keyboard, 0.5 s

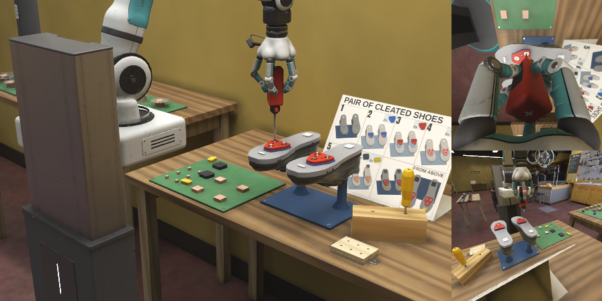R 134 459 1728, 0 100 1, 99 0 -16, 38, tips 0 -27 143, 27 -12 144, 21 19 144, -3 26 142, -23 -1 142. Base. Camera 809, -1 35 94, 100 2 0

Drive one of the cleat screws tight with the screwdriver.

> d2 r18 w2 q10 x16
